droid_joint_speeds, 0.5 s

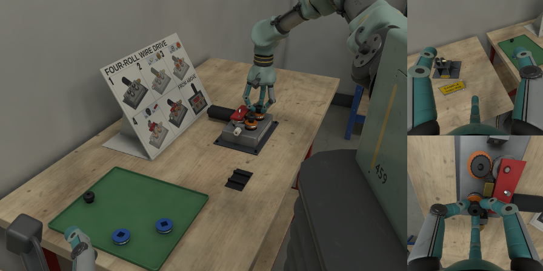R joints 27 104 -74 74 139 -61 25, 185 -739 87, 1 2 -100, 67 -74 -1, 22, tips 0 -19 146, 17 8 146, -16 10 146. L joints 56 58 -49 137 -148 68 -47, 503 144 305, 69 -54 -47, -42 -84 35, 142, tips 0 82 147, 71 -41 147, -71 -41 147. Torso joints 459. Base. Camera 319 345 624, 4 -86 -51, -100 -5 0

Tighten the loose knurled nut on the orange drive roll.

[-0.12, 0.01, 0.07, 0.01, 0.03, 0.06, 0.55, 0.95, 0.000, 0.002, -0.002, 0.000, 0.000, 0.000, 0.000, 0.000, 0.000, 0.00, 0.00, 0.00, 0.00, 0.00, 0.00, 0.00, 0.00, 0.000, 0.000, 0.000, 0.000, 0.000, 0.000, 0.000, 0.000, 0.000, 0.000, 0.000, 0.000, 0.000]
